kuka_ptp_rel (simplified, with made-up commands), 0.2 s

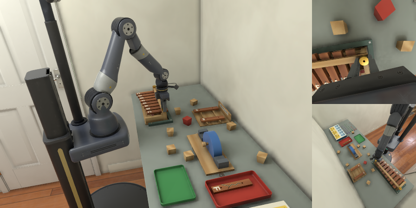R joints -12 37 104 0 40 18, 435 77 88, 0 0 -100, -10 -99 0, 26. Torso joints 525. Base. Camera -16 -1039 737, 30 84 -45, 92 -38 -9

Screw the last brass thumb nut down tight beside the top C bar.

PTP_REL {A1 0.08, A2 -0.02, A3 0.08, A4 0.14, A5 -0.15, A6 22.65}
GRIP(20.3)
